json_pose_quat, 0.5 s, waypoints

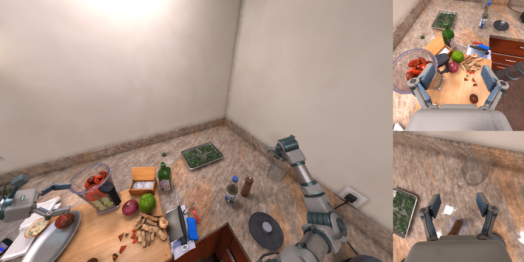R 393 -727 289, 34 -48 -81, -91 -37 -17, 77. L 501 268 396, 19 -82 -54, -98 -20 -4, 96. Base. Camera 70 -39 863, 75 -35 -56, -42 -91 0
{"right": {"position": [0.393, -0.727, 0.289], "rotation": [0.099, 0.773, -0.554, 0.292], "gripper": 0.077}, "left": {"position": [0.501, 0.268, 0.396], "rotation": [0.290, 0.675, -0.560, 0.384], "gripper": 0.096}, "base": [0.000, 0.000, 0.000]}

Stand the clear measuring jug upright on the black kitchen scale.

{"right": {"position": [0.348, -0.795, 0.222], "rotation": [0.172, 0.704, -0.650, 0.231]}}
